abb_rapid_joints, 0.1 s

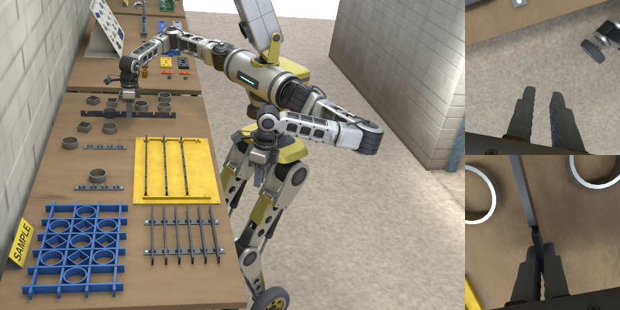R joints 73 84 -82 111 -95 83 57, 363 -403 48, 0 -1 -100, -49 -87 0, 6. L joints 116 84 -106 125 -82 97 -19, 325 345 151, 0 0 -100, -86 -51 0, 18. Torso joints 402. Base. Camera 1223 1248 975, -56 -65 -51, -79 61 10
T_ROB_R: MoveAbsJ [73.4,83.9,-81.7,111.3,-95.0,83.0,56.8], vmax, fine, tool0;
T_ROB_R: g_MoveTo 5.8;
T_ROB_L: MoveAbsJ [116.0,84.2,-105.6,124.8,-81.9,97.2,-18.8], vmax, fine, tool0;
T_ROB_L: g_MoveTo 17.9;
Set_torso [402.0];
Set_base [0.0,0.0,0.0];

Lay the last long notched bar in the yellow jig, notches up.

T_ROB_R: MoveAbsJ [76.8,83.3,-79.5,114.9,-92.8,88.3,54.8], vmax, fine, tool0;
T_ROB_R: g_MoveTo 0.0;
T_ROB_L: MoveAbsJ [115.7,84.4,-105.8,124.9,-82.2,96.8,-18.9], vmax, fine, tool0;
Set_torso [404.2];
